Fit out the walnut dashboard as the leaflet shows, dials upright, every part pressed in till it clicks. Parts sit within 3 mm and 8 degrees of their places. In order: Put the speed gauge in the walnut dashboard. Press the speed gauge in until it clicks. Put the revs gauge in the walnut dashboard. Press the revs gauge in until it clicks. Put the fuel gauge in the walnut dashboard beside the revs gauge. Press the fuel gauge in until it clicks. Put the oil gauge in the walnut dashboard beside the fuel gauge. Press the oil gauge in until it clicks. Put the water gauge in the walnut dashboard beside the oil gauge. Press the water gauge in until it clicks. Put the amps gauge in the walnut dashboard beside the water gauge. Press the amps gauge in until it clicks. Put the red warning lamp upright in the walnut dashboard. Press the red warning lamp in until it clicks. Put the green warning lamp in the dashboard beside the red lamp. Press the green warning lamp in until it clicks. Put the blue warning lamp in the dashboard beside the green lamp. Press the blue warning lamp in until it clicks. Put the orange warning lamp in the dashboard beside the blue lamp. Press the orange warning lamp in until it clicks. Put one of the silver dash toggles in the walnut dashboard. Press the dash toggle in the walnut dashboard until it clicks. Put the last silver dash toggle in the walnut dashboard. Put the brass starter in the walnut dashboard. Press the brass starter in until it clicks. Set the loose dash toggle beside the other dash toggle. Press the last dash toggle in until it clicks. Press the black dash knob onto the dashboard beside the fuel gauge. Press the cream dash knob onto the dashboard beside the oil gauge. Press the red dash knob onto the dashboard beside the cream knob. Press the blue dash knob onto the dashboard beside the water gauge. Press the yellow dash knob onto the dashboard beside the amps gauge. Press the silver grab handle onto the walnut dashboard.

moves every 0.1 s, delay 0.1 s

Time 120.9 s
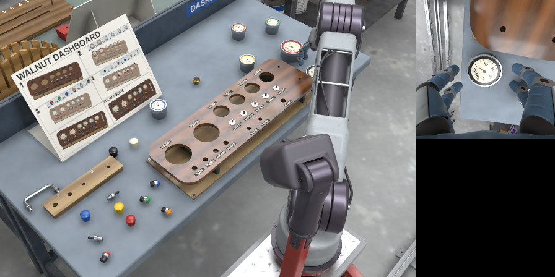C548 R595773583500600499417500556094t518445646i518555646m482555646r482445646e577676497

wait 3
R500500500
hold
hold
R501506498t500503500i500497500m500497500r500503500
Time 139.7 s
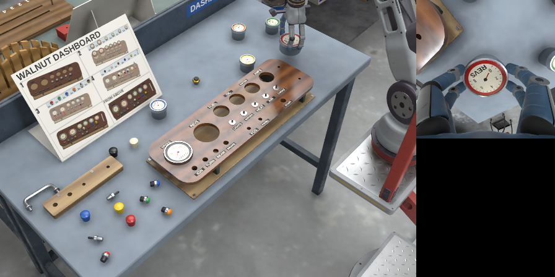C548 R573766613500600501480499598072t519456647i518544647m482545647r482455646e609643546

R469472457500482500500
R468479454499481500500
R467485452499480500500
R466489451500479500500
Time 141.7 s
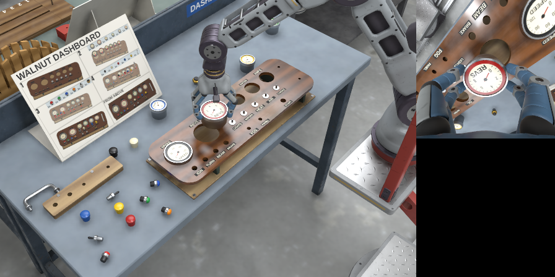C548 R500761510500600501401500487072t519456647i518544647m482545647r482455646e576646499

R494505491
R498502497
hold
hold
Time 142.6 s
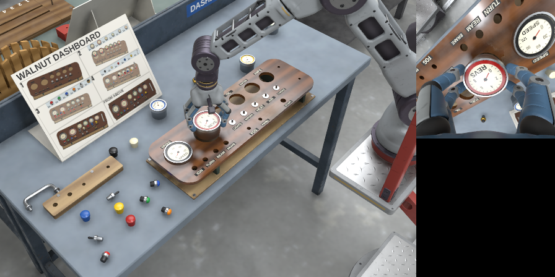C548 R498764506500600501402500482072t519456647i518544647m482545647r482455646e575647498

hold
R499500500499501500500
R498502500
R498503500
R499502500
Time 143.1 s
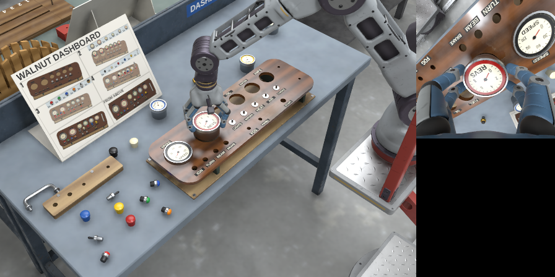C548 R497765506500600500402500483072t519456647i518544647m482545647r482455646e574648498

R500503500
R501504500
R501508500
R500511500
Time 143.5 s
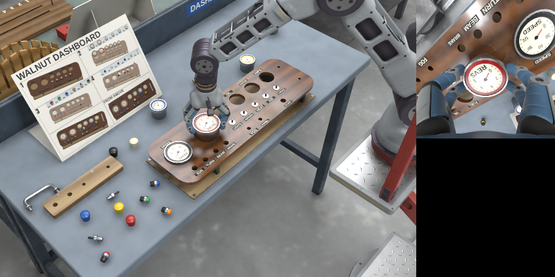C548 R497767506500600500402500483072t519456647i518544647m482545647r482455646e573649499

R500513500
R500511500
R500508500
R500504500
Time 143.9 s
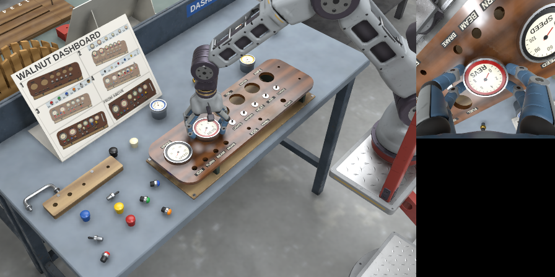C548 R497772506500600500402500483072t519456647i518544647m482545647r482455646e570651499

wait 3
R500499500t500508500i500486499m500486499r500515499
Rt500501500i500500501m500500501r500500501
R500498500t500499500i500501500m500501500r500499500
R500497500
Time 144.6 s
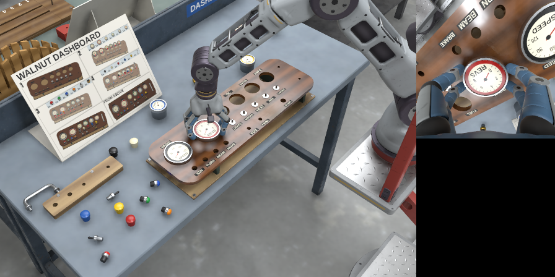C548 R497773506500600500402500483075t519455647i518545647m482547647r482453647e570651499

Rt500499500i500500499m500500499r500500499
Ri500501500m500501500r500499500
Rt500495500i500505500m500504500r500496500
Rm500503500r500497500
Rt499500500i500500499m500500499r500501500
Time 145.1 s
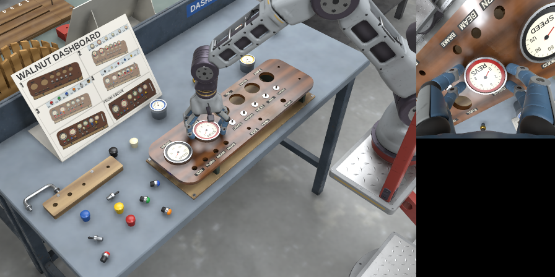C548 R497772506500600500402500483080t519452647i518547647m482549647r482451647e571651499

R500498500t500506500i500495500m500495500r500505500
R499495501t500509500i500491500m500492500r500509500
R499493501t500511500i500489500m500490500r500511500
R500495501t500499500i500497500m500497500r500503500
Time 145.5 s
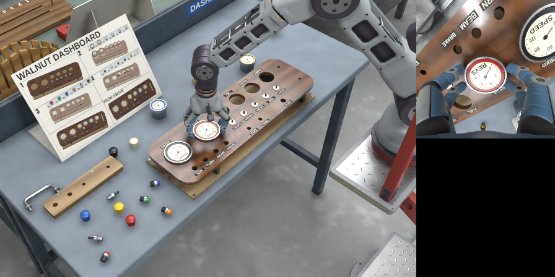C548 R497771506500600500402500483069t519458647i518543647m482544646r482457647e571650499

R500497500t500505499i500490499m500489499r500510499
R500500500t500502500i500498500m500498500r500502500
Rt500505500i500497500m500496500r500504500
R500502500t500505499i500493499m500492499r500508499
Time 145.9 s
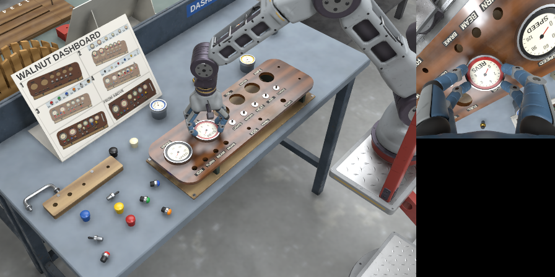C548 R497770506500600500402500483057t519463647i518535646m482536646r482464646e571650499

Rt500511498i500483497m500483497r500518497
R500501500t500500501i500501500m500501500r500499500
R500502500t500497501
R500504500r500490502
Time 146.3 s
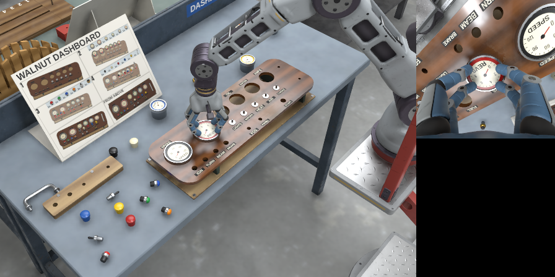C548 R497770506500600500402500483044t519468646i518528646m482529645r482472645e571650499

R500505500t500498500m500504501
R500508500t500498500i500505501m500503501r500497501
R500509500i500506501r500496501
R501511500t500497500m500504501
Ri500508501r500496501
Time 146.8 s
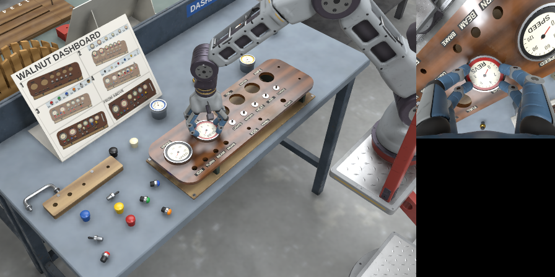C548 R497771506499600500402499483050t519466646i518532646m482533646r482467646e571650499

R501511500i500508502m500505502r500495502
Ri500509502
Rt500497501i500510502m500506502r500494502
hold
R502505507t500495501i500514502m500510502r500490502
R504496517t500493500i500517501m500513501r500487501
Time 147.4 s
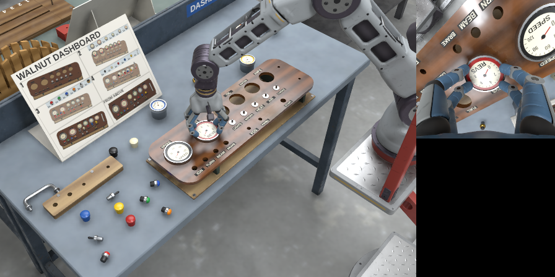C548 R497771507499600500402499482057t519463647i518535647m482535647r482465647e571650499

R507492532t500495500i500515501m500512501r500487501
R510492546500501500500t500499499i500503499m500503499r500497499
R514495556500502500500t500502500i500495499m500497499r500503499
R516498559500502499500i500492499m500495499r500505499
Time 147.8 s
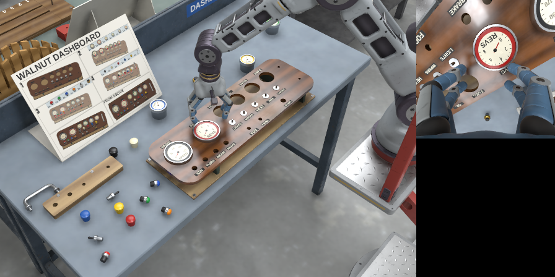C548 R502768526499600500401499484072t519459646i518546647m482544647r482456647e575648508

R518499559r500504500
R519501559500501500500m500498500
R521501558500502500500
R522503558
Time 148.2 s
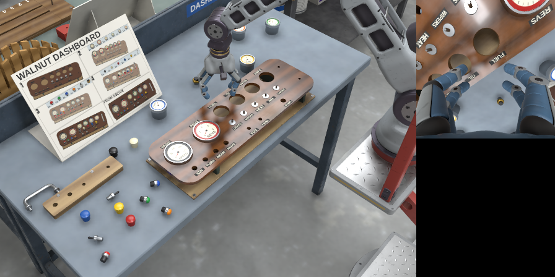C548 R510768551500600499401500486065t519460647i518541646m482541647r482460647e579649521

R523503557501501500500
R524504557501501500500
R526504556501501500500
R527505555500502500500
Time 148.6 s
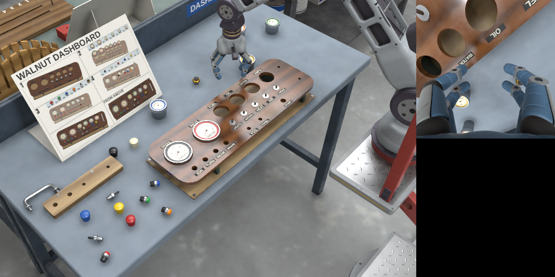C548 R521770576500600499401500487065t519460647i518541646m482540647r482460647e583651533

R527506553
R527509550
R523509540501501500500
R516510527
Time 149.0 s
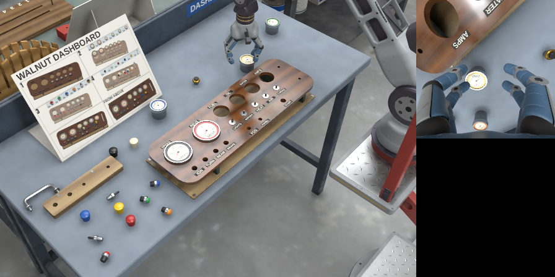C548 R532773597499600499401499489065t519460647i518541646m482540647r482460647e587655545

R508507514
R503504506
hold
hold
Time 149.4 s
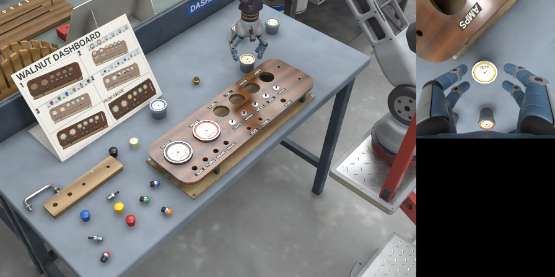C548 R535775601499600500401499490065t519460647i518541646m482540647r482460647e588656547

hold
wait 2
R500507500500500499500t500502500i500498500m500498500r500502500
R501514500t500505500i500495500m500495500r500505500
R501516500t500505500
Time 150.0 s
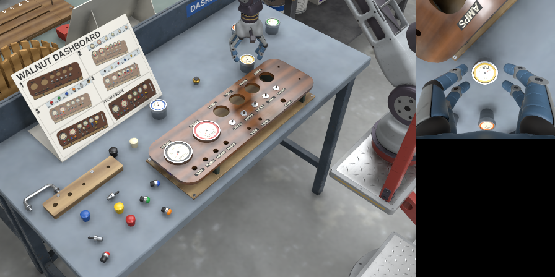C548 R535778601500600500401500490061t519462647i518539646m482539647r482462647e586657548

R501513500t500505500i500495500m500495500r500505500
R500508500t500505500i500495500m500495500r500505500
R500503500t500505500i500495500m500495500r500505500
R500501500t500505500i500495500m500495500r500505500
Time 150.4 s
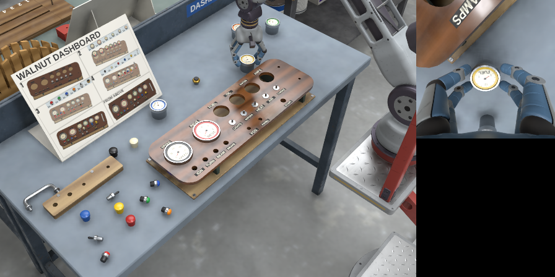C548 R535781601500600500401500490049t519468647i518533646m482533647r482467647e585659549

R500502500t500506500i500495500m500495500r500501500
Rt500501500i500495500m500499500
Ri500499500
Rt500508498i500491498m500490498r500511498
Rt500515495i500482495m500480494r500521494
Rt500520494i500475492m500473492r500528491
Rm500474492r500526492
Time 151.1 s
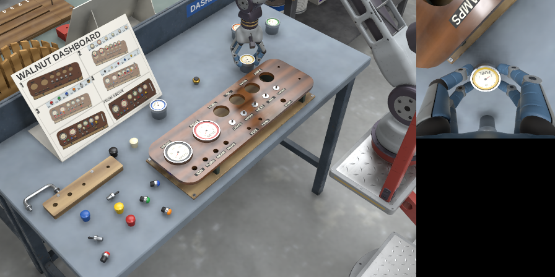C548 R535782601500600500401500490040t519473646i518528646m482530646r482471646e585659549

Rr500525492
Rm500474492
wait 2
R498490497
R495478492500498500500
R490468481500495500500
R484466469500492500500
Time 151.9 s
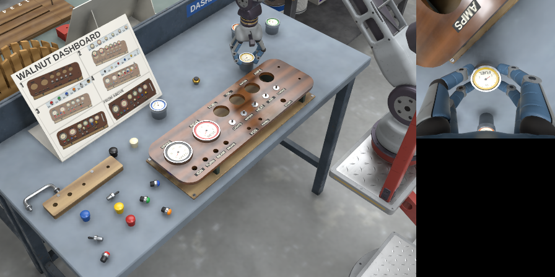C548 R533776599500600500401500488040t519473646i518528646m482530646r482471646e587655545

R480467458500490500500
R478473452500488500500
R478479448500488500500
R479482446499487499500
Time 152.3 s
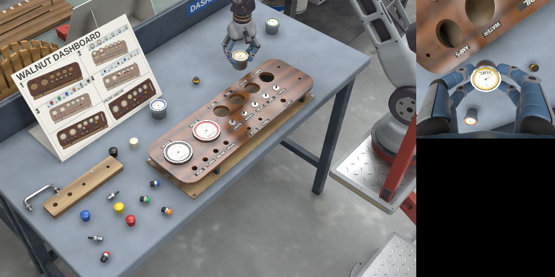C548 R524763580500600500404500472040t519473646i518528646m482530646r482471646e587647531

R480486445499487499500
R481490444499487500500
R482493443500487500500
R484496443500486500500
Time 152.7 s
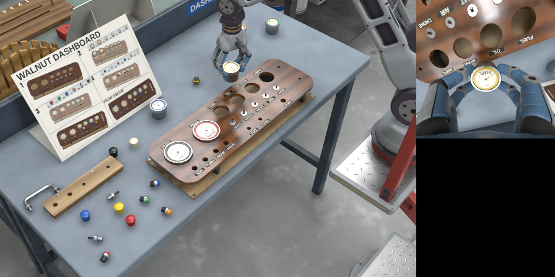C548 R516758555501600500411501454040t519473646i518528646m482530646r482471646e585643518

R486502445499487500500
R488508450499488500500
R492513465499492500500
R497514481499496500500
